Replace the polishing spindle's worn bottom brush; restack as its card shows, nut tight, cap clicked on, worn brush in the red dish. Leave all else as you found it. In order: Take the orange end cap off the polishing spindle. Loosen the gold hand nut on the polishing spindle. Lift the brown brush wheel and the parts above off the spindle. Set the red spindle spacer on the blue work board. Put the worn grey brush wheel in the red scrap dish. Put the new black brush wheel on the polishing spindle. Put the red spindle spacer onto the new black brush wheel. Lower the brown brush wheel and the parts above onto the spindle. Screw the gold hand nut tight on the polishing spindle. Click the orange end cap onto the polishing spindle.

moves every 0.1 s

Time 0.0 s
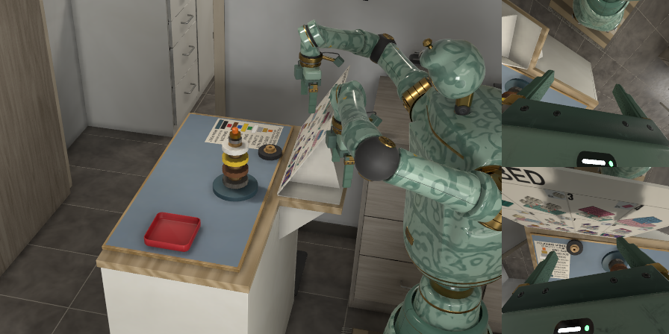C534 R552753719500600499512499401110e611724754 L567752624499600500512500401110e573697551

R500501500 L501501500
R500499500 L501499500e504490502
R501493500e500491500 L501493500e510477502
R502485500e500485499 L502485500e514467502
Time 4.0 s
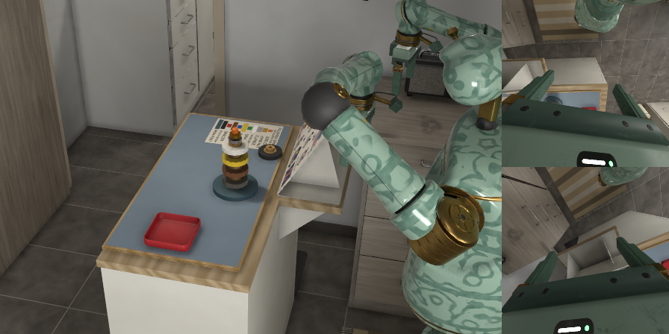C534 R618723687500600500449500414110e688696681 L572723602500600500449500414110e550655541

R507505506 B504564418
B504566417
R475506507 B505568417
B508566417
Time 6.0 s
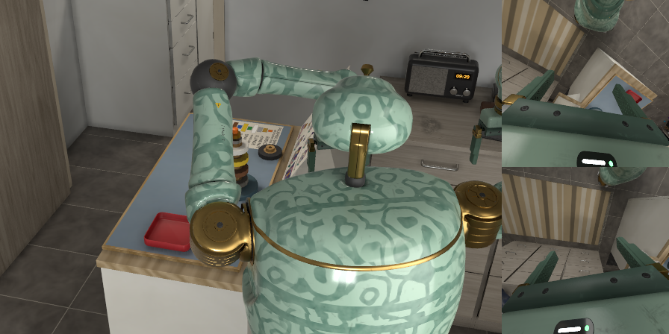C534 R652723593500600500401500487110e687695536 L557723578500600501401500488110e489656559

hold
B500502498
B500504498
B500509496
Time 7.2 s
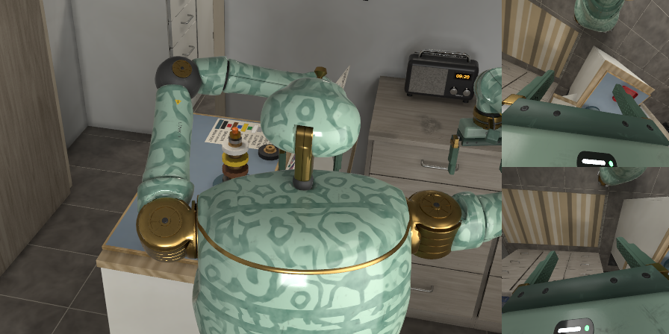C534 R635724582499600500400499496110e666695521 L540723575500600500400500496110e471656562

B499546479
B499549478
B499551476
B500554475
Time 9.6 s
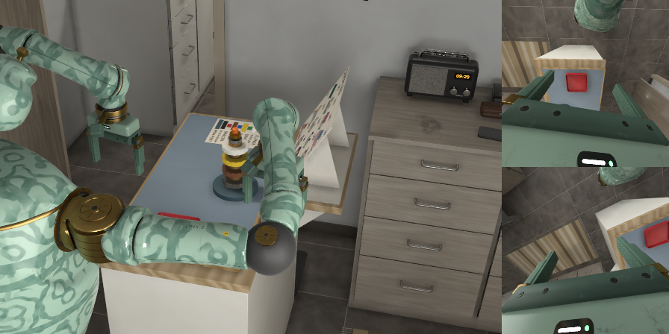C534 R517724546499600500410500544110e516695478 L429723586500600500410500544110e363656607

B499542480
B499538482
B499535484
B499531486
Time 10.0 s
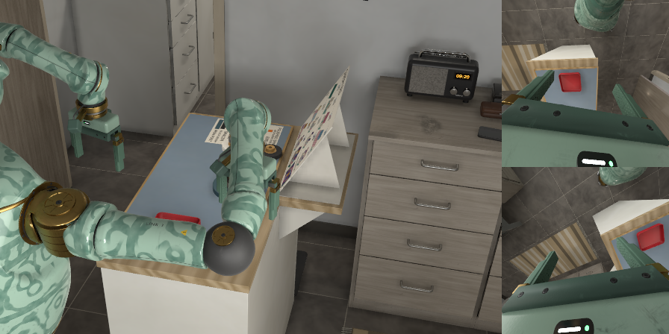C534 R504724546499600500413499549110e498695478 L418723590500600500413500549110e353656615

B500526488
B500521490
B499517492
B499513494
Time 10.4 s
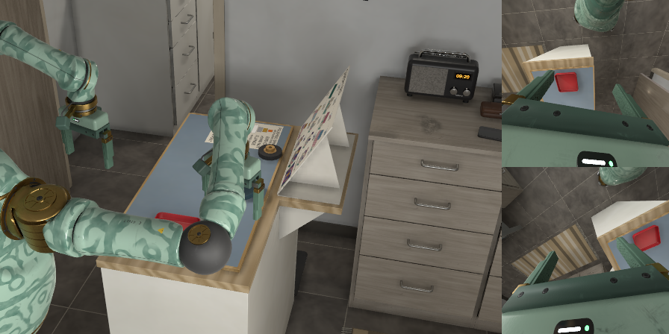C534 R497724546499600500414500552110e488695478 L413723593500600500414500552110e347656620

B500509496
B500504498
hold
hold
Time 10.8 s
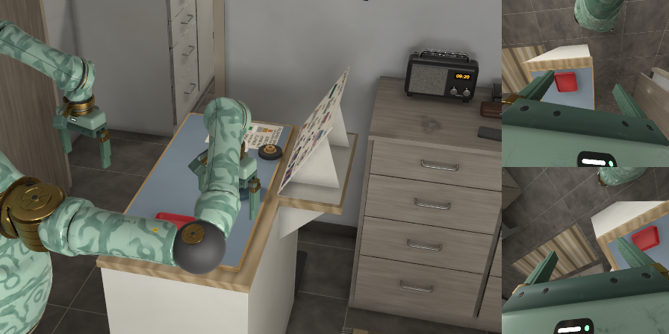C534 R495724546499600500415499552110e485695479 L412723593500600500415500552110e346656621

hold
hold
hold
hold
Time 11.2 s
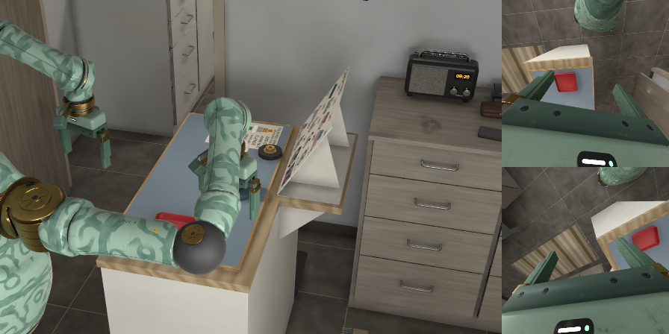C534 R495724546499600500415499552110e485695479 L411723593500600500415500552110e346656621

hold
hold
hold
B500501499
B500503495
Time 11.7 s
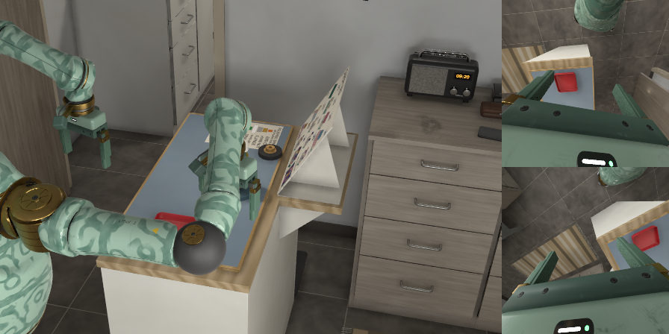C534 R495724546499600500415499552110e485695478 L411723593500600500415500552110e346656621

B501508487
B502513478
B502518470
B503523463
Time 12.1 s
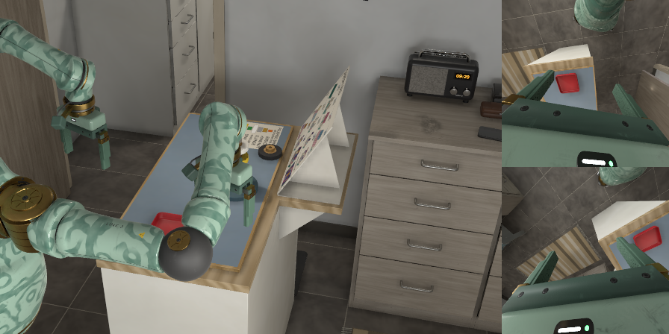C534 R492724541499600500418499557110e478695474 L411723593500600500418500557110e348656625

B504528455
B505531448
B505535442
B506539436
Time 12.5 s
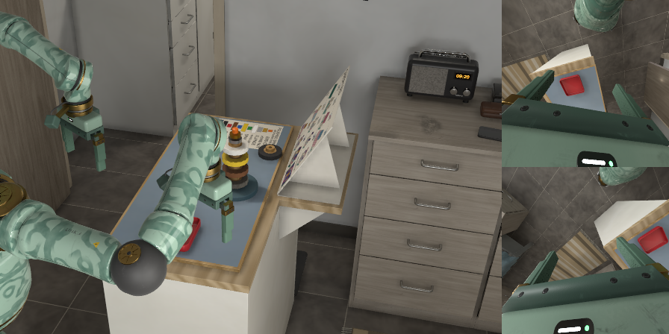C534 R482724528499600500428499569110e458695465 L411723592500600500428500569110e352656634

B507542431
B508544427
B508546424
B508548421
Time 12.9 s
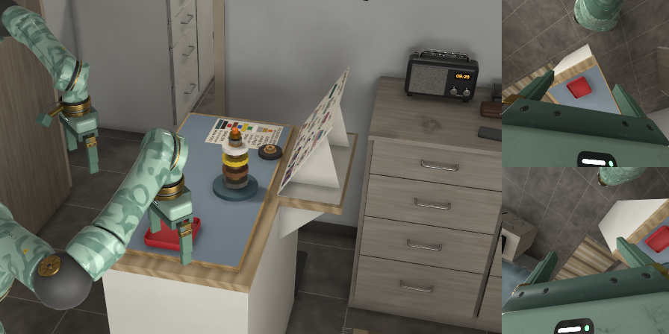C534 R465724514499600500445499583110e427695457 L409723592500600500445500583110e362656645

B509549419
B509549418
B509549418
B508549419
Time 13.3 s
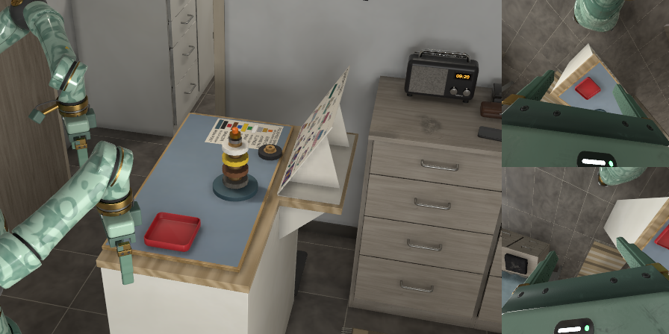C534 R440724501499600500470499595110e383695458 L408723592500600500470500595110e379656657

B508549420
B508547423
B508544426
B507542430
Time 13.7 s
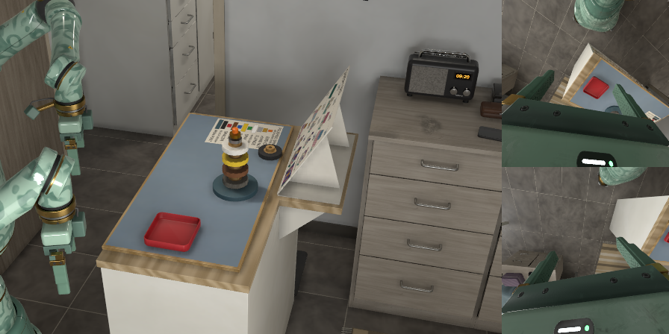C534 R419723497500600500490499600110e359695464 L406723592500600500490500600110e390656661

B507540435
B506536440
B505532446
B504528454
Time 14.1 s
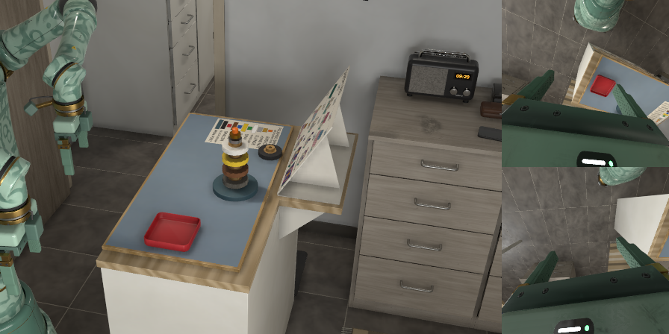C534 R400724497500600501509500600110e335695475 L405723592500600500509500600110e402656663

B503524461
B502520468
B502515476
B501510484
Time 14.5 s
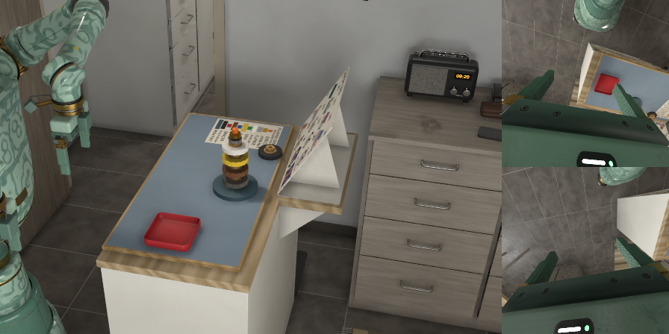C534 R390724498500600501519500598110e323695483 L405723593500600500519500598110e408656664

B501504492
B501505498
B503513499
B505524496
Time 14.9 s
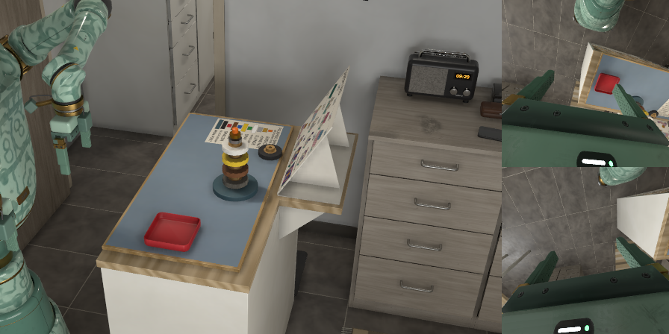C534 R389724499500600501521499598110e323695487 L405723593501600501521499598110e410656666

B507535494
B509545494
B512553493
B513558491
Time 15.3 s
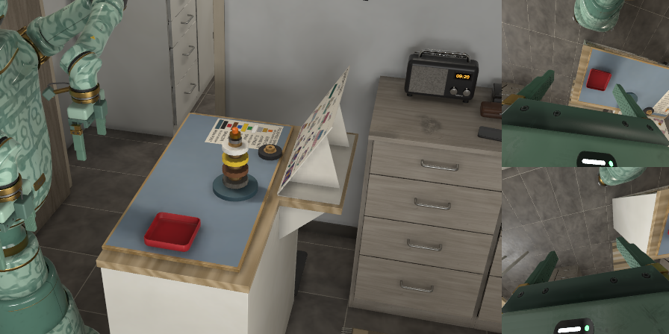C534 R395724516500600501522499597110e328695504 L413723610501600500522500597110e419656682

B514562490
B514564490
B513563491
B512559492
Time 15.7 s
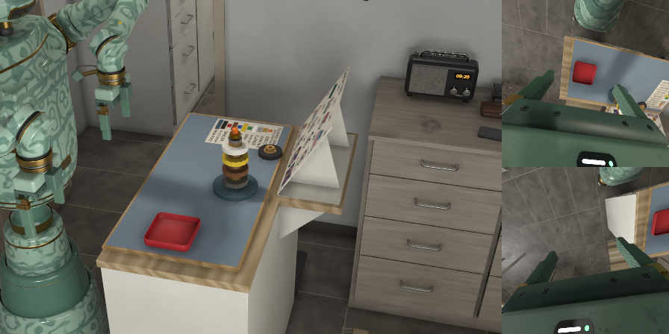C534 R403724540500600501525500597110e336695530 L424723634500600500525500597110e432656704

B512553492
B511546493
B508538494
B505527496
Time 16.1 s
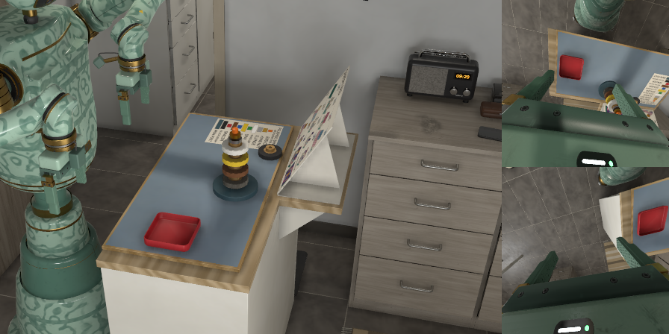C534 R411724558500600500527500596110e342695549 L434723651500600500527500596110e443656721

B503515498
hold
hold
hold
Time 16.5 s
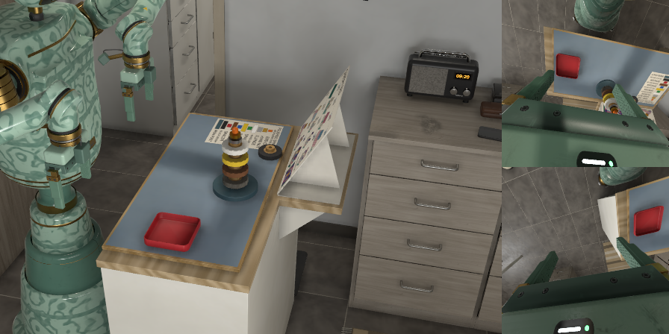C534 R411724561500600501528499596110e344695553 L435723654500600500528500596110e445656725

hold
hold
R507506512500490497500 L512504508500510500493
R514513522501479493500 L524509513500522501481
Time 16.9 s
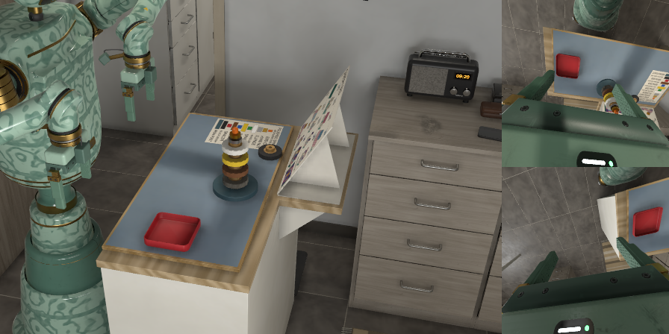C534 R412725563501600501522499598110e344695553 L436724655501600500533500594103e446658726

R521518533501471490500 L536513519499531501500
R524521540500466488500 L543515524499537500489
R525523543499464486500 L544516526500539500500
R525523543498463485497 L544516525500539499489
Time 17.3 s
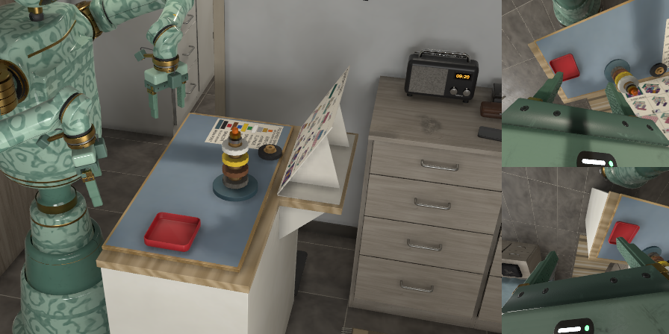C534 R422734579517598505474499597110e346697552 L454730664499600499576501564080e456672737

R525523542496463485500 L544516524500539499500
R526522542494464484500 L544516524500539500488
R526522543493465483500 L544516524500539500500
R525522543491465483496 L544516525500540499489
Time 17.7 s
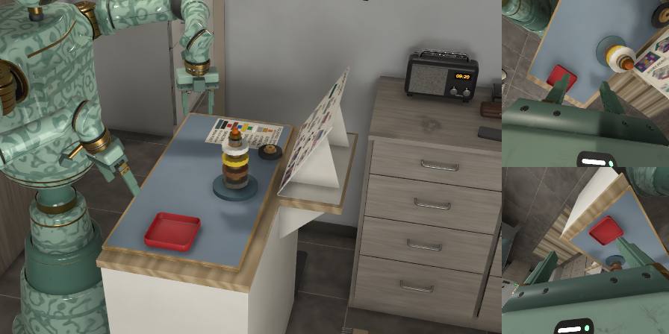C534 R433744597535593511430518569110e352702552 L474737674499600500599501511057e460687746

R524522542489466482500 L544516524500540499500
R525522543488467482500 L543515523500538499493
R525522543486467482500 L537513520500533500500
R525522542484468481500e529522509 L528510516500526500500
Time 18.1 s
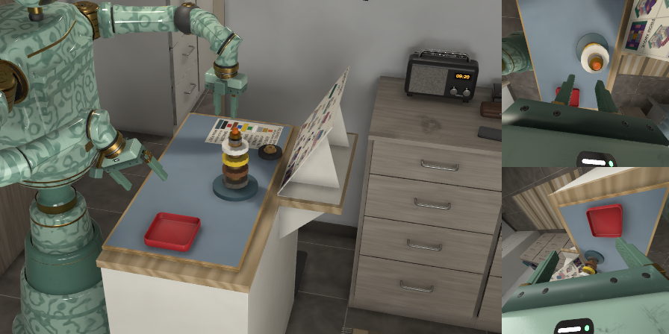C534 R444754615552584517415548522106e364711554 L492743684499600500590501456039e461698749

R524522542483470480500 L516505509500515499500
R524521543482471480497 L507501503500507499500
R524521542481472480500
R524521542480474479500
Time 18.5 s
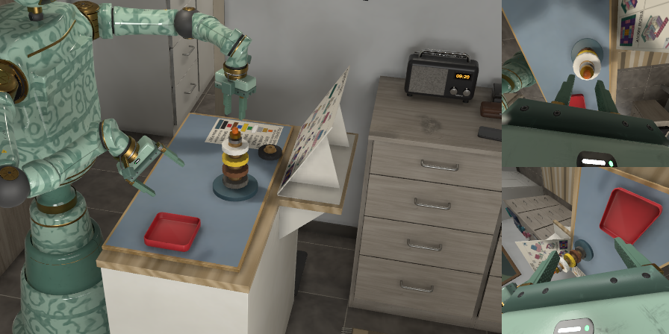C534 R455764633566571523434570471103e377722561 L497745687499600500582501443039e461701749

R524521542478475478500 L500499500
R524521542476476478500
R524521541475478478500
R523521542475480478497
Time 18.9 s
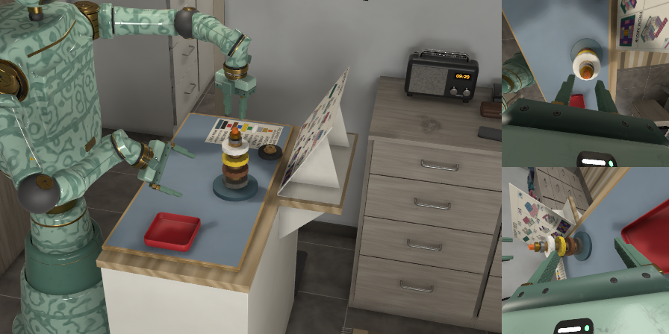C534 R466773651578556527476567430103e389734572 L497745687499600500582501443039e461701749

R523521542474481477500
R523521542473482477500e527515536
R523521541472484477500e527513539
R522520541472486477500e524512542
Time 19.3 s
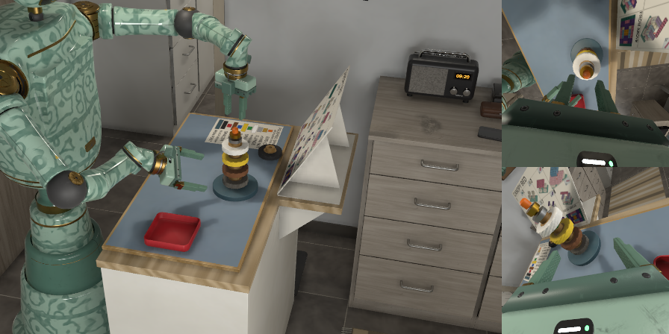C534 R476783669587539530516535408100e400742588 L497745687499600500582501443039e461701749

R518516535476489480500
R514512526481492485500
R508508515489496491500
R503503507495498495500
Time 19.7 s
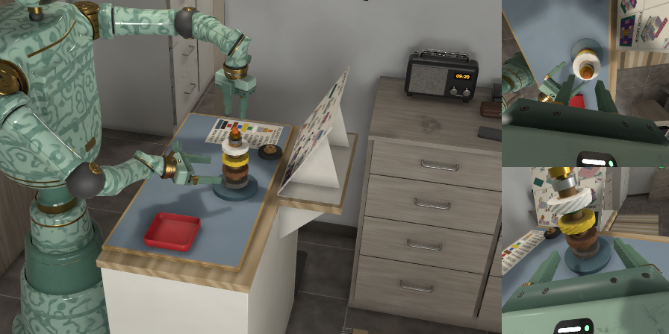C534 R482789681591527532532502405100e406745602 L497745687499600500582501443039e461701749

R501500502
hold
R500500500
hold
hold
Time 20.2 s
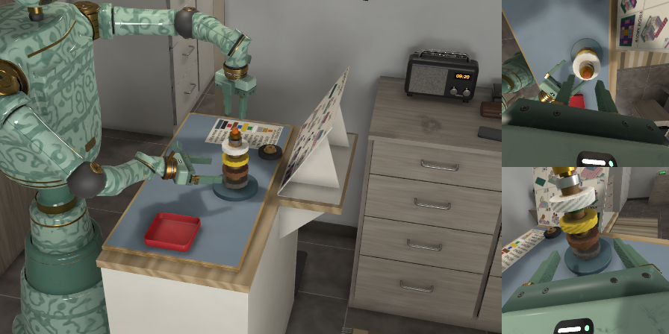C534 R483789682591526532533501406100e406745603 L497745687499600500582501443039e461701749

hold
hold
hold
L499499500
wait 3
R508505506499501500500 L499509498500501499500
R518510511 L500518496499501499500
R526508514499500500500 L500520497
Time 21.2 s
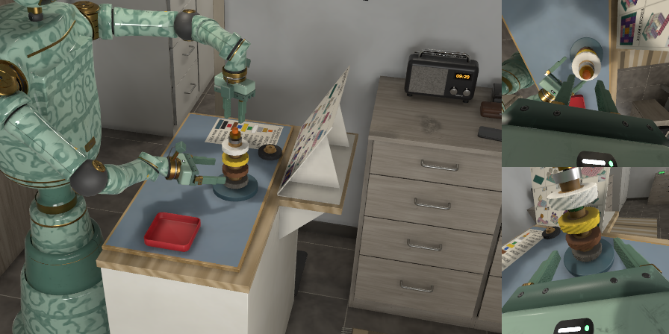C534 R487791684592526531532500405100e408746607 L497749686500600500582500443039e461703748

R530503513 L500518499
R529501510499500500500 L499516500
R523500508499500499500 L499514500
R514499505 L499509500
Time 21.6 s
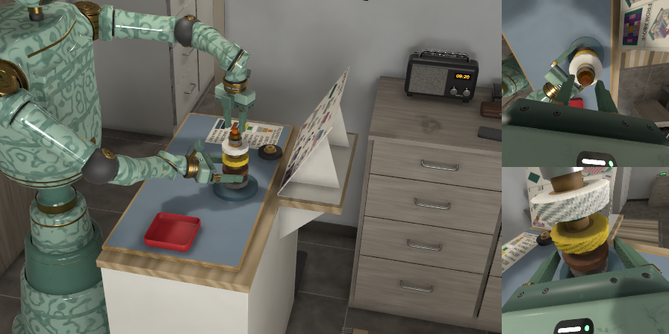C534 R499793689592526531532498405100e412744618 L497756685500600500582500443039e461708748

R505500502500500500460 L500503500500500500461
R501499500500500501460 L500501500500501500500
R499499500501500501460 L499500499
R499499500501500500490
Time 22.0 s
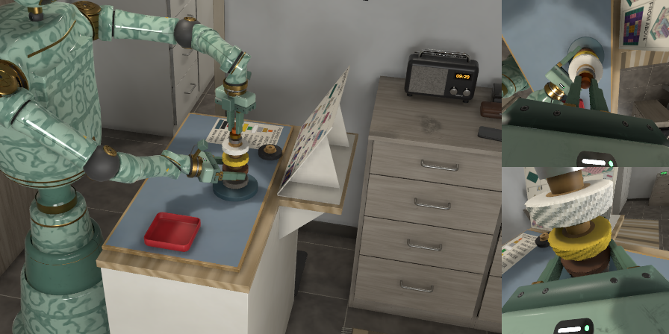C534 R500793689591526531532499405077e413744619 L497757685500600500581500442017e461709748

R499499500500500500490
R499499500500500500490
hold
hold
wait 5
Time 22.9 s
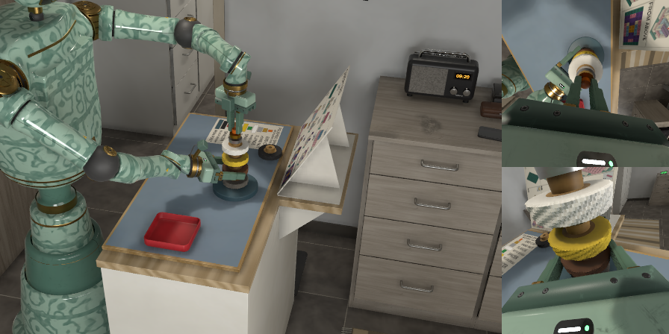C534 R500793689591526531532499405077e413744619 L497757685500600500581500442017e461709748

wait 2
R499500500
R499500500501500499500 L499499500
R499501500 L499497500
L499495500
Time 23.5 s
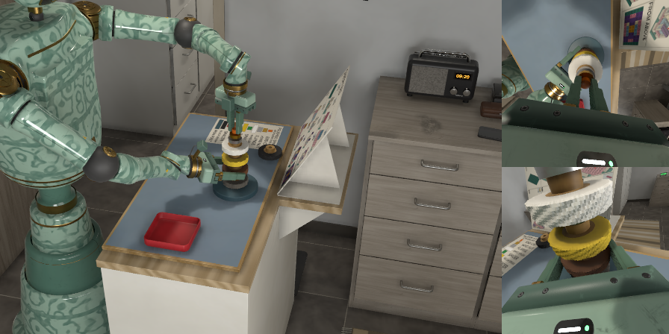C534 R500793689592525531532500405077e412745620 L497757685500600500581500442017e461709748

L499493500
L499491499
L499489499
L499487499
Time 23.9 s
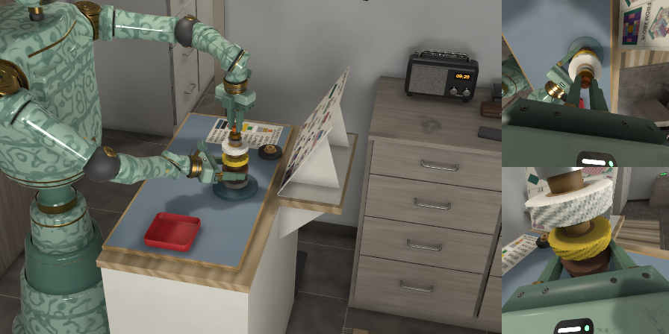C534 R500793689592525531532500405077e412745619 L497755685500600499581500442017e461708748

L499491500
L500496501
hold
hold
hold
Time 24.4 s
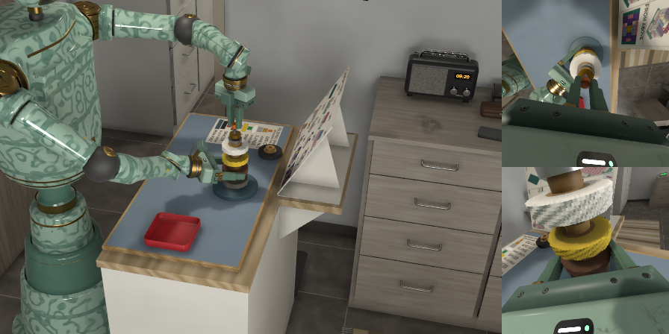C534 R500793689592525531532500405077e412745620 L497753685500600499581500442017e461706748

hold
L500491507500503500500
L501486516501508500500
L501500527500515500500
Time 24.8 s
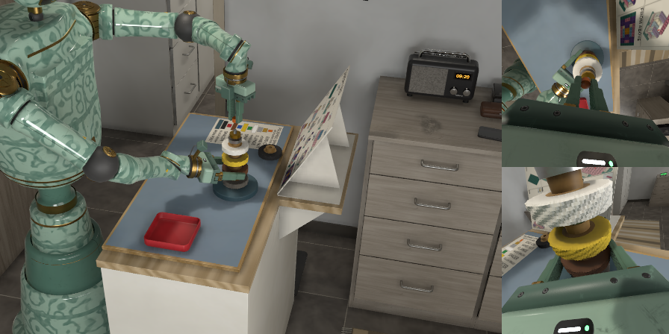C534 R500793689592525531532500405077e412745620 L497750690501600500576500435017e461705751

L500521536500521500500e494523531
L499534538500524500500
L499540534500524500500
L499544531500523500500
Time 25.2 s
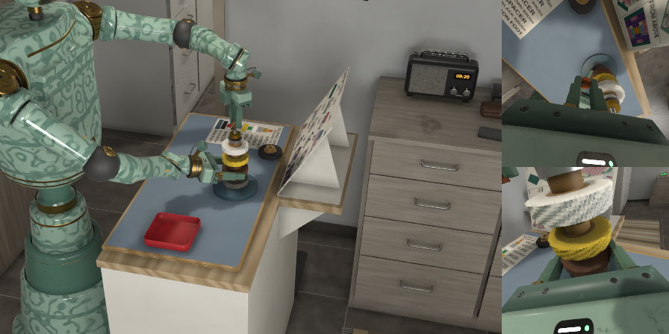C534 R500793689592525531532500405077e412745620 L498765705501600500549499413017e457716764

L499545529500522500500
L499545527500521500500
L499545527500521500500
L499546526500522500500
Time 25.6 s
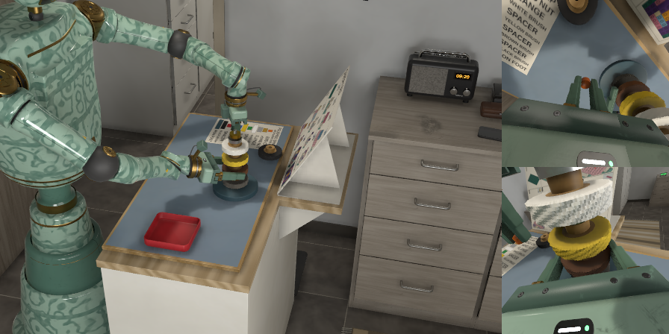C534 R500793689592525531532500405077e412745620 L498786717500600500518500402017e451728772

L499546524500521500500
L499543518500515500500
L499538511500509499500
L499528505500505499500
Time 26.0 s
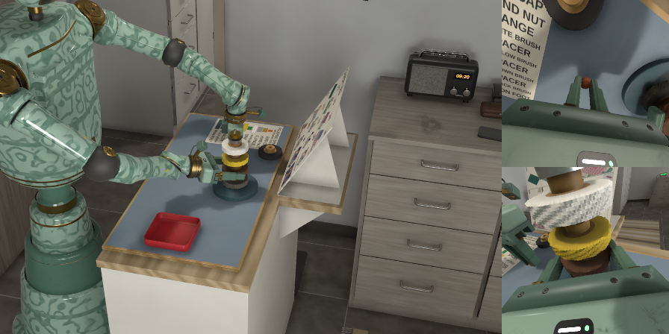C534 R500793689592525531532500405077e412745620 L498804724500600500498500400017e446737774

L500517502
L500508500
L500503500500500500515
hold
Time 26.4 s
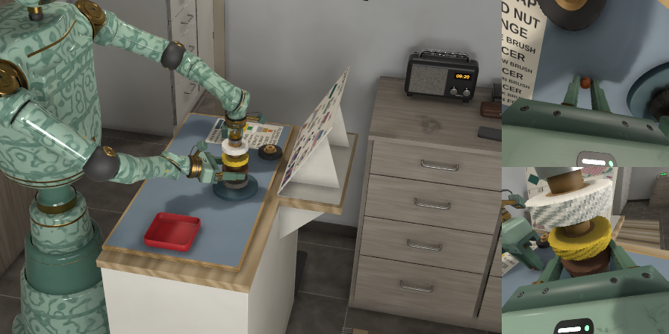C534 R500793689592525531532500405077e412745620 L498807725500600500497500400032e445739773

L499500499500501500500
hold
hold
L500499500
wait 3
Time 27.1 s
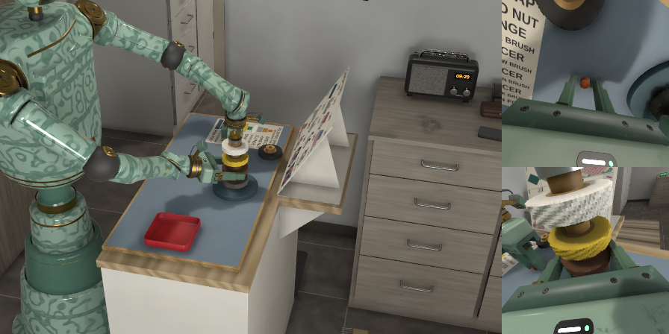C534 R500793689592525531532500405077e412745620 L498807724500600500497500400032e445739773

L500485499
L499469496500503500504
L495458488500514500500
L491454480500525500504
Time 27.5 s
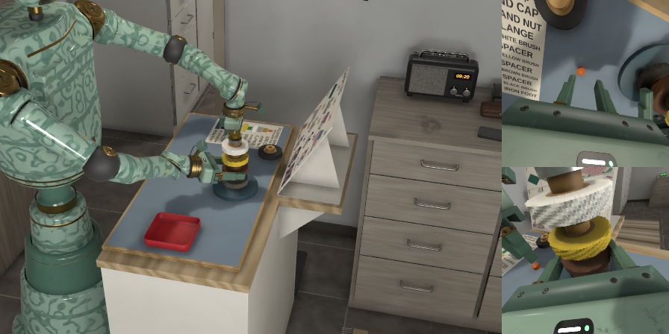C534 R500793689592525531532500405077e412745620 L496793721501600500482500402040e447734775

L490453474500531501500
L491453472500532501504
L493454469500533501500
L496455468500533501503
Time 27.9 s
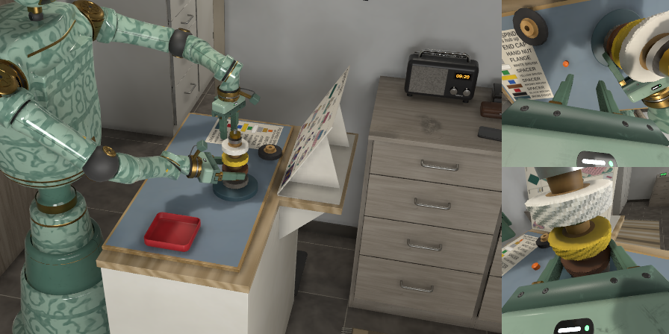C534 R500793689592525531532500405077e412745620 L492773708501600500438500422047e452727771

L500456465500533501500
L504458464500533501504
L509462461499533501500
L512469461499530501500
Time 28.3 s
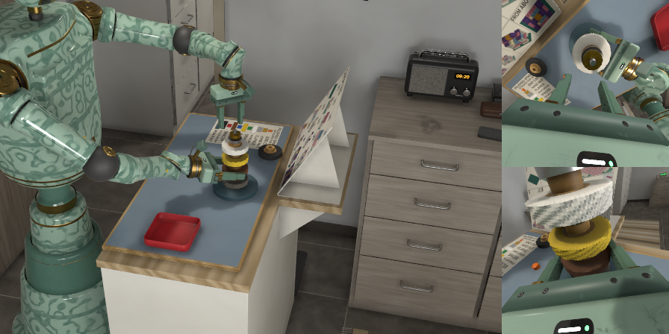C534 R500793689592525531532500405077e412745620 L495755692500600500408499461051e458718756

L511487470500522500500
L508507482500514499500
L504520493
L501522499499501500500
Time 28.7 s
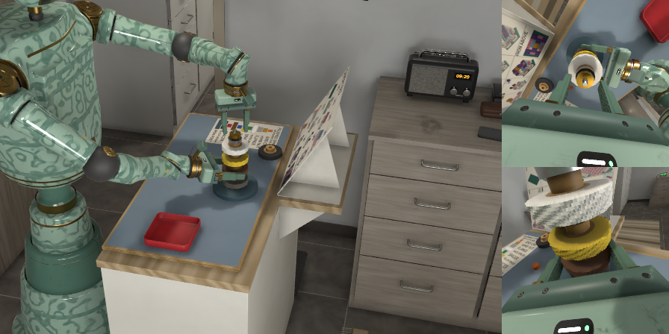C534 R500793689592525531532500405077e412745620 L497759685500600500402500478051e459719745

L500515501500500500500
hold
L499501500
hold
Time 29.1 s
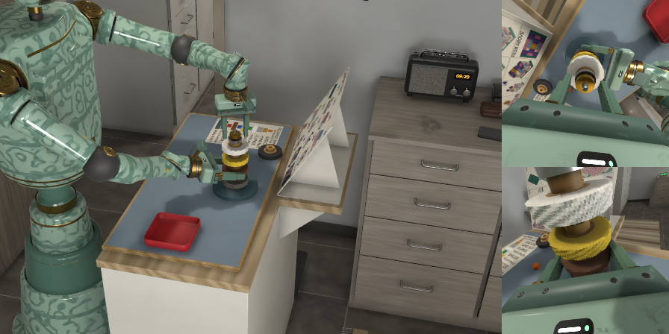C534 R500793689592525531532500405077e412745620 L497761685500600500402500479051e458721745

hold
hold
L500499500500499500460
L500499500500495500460
L500500500500475499464
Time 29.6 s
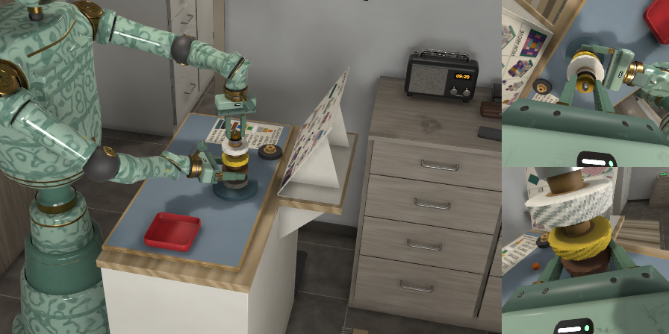C534 R500793689592525531532500405077e412745620 L497761685500600500403500476031e458721745

L500500500500453499500
L500500500500442499500
L500500500501440500500
L500500500501440500500
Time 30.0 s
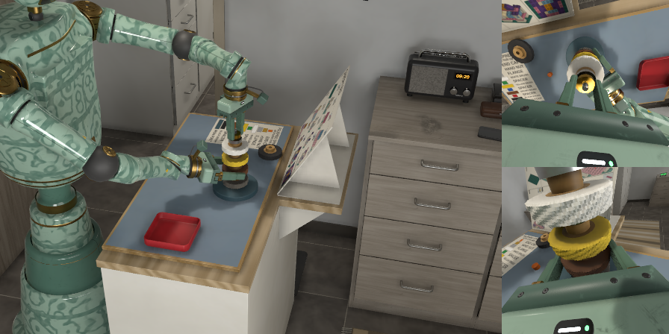C534 R500793689592525531532500405077e412745620 L498761685500600499449499414031e459717747

L500500500501440499500
L500499500501441499500
L500499500501441500500
L500499500501441500500
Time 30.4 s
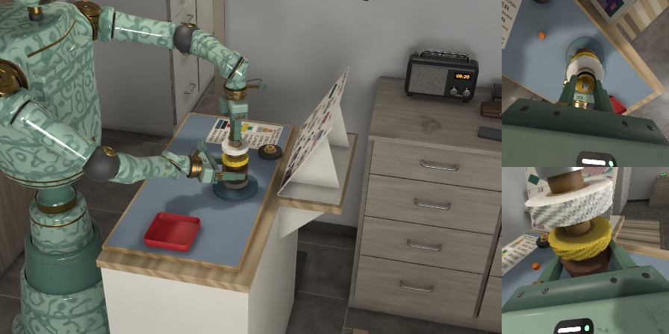C534 R500793689592525531532500405077e412745620 L498761685500600499536499407031e460713748

L500499499501441500500
L500499499501441500500
L500499499501441500500
L500499499501441500500
